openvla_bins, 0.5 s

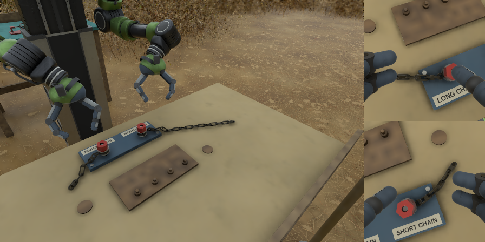R -288 31 615, 25 96 11, -90 27 -34, 60, tips 0 -39 138, 12 38 138, -12 38 138. L -85 -78 752, 14 99 -3, -97 13 -21, 60, tips 0 39 138, 12 -38 139, -12 -38 139. Base. Camera 1411, 3 -80 -60

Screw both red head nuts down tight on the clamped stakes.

124 126 119 109 119 115 122 128 128 128 128 128 128 128 128 128 129 127 128 126 128 127 122 128 128 128 128 128 128 128 128 128 128 128 128
